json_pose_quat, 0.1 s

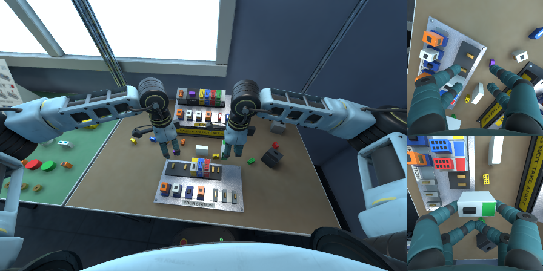R 389 -123 134, 1 0 -100, 98 -18 1, 47, tips 18 -29 130, 19 34 131, -19 5 125, -19 -6 124. L 414 96 130, -3 -1 -100, 96 29 -3, 46, tips 19 31 131, 19 -31 131, -19 -31 131, -19 30 131. Base. Camera 129 -5 552, 62 -5 -78, -7 -100 0
{"right": {"position": [0.389, -0.123, 0.134], "rotation": [0.003, 0.767, 0.642, 0.002], "gripper": 0.047, "thumb": [0.018, -0.029, 0.130], "index": [0.019, 0.034, 0.131], "middle": [-0.019, 0.005, 0.125], "ring": [-0.019, -0.006, 0.124]}, "left": {"position": [0.414, 0.096, 0.130], "rotation": [0.011, -0.598, -0.802, 0.013], "gripper": 0.046, "thumb": [0.019, 0.031, 0.131], "index": [0.019, -0.031, 0.131], "middle": [-0.019, -0.031, 0.131], "ring": [-0.019, 0.030, 0.131]}, "base": [0.000, 0.000, 0.000]}

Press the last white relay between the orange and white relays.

{"right": {"position": [0.358, -0.090, 0.140], "rotation": [-0.001, 0.766, 0.642, 0.000], "gripper": 0.032, "thumb": [0.018, 0.000, 0.120], "index": [0.019, -0.011, 0.112], "middle": [-0.019, -0.008, 0.116], "ring": [-0.019, 0.008, 0.116]}, "left": {"position": [0.491, 0.118, 0.108], "rotation": [0.002, -0.480, -0.877, 0.002], "ring": [-0.019, 0.031, 0.131]}}
